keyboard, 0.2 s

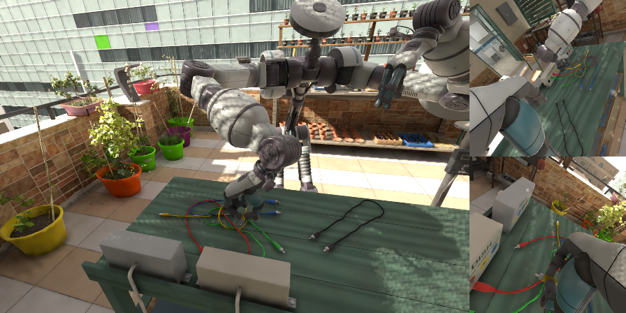R 8 474 489, 9 99 -6, -90 11 42, 0, tips 23 45 132, 27 70 135, 9 56 78. L 490 176 689, 1 100 1, 76 -1 64, 119, tips 22 14 152, 30 -130 154, 6 -130 154. Base. Camera 568, -2 47 88, 100 4 0

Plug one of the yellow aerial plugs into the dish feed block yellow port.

R> d6 f24 s5 q2
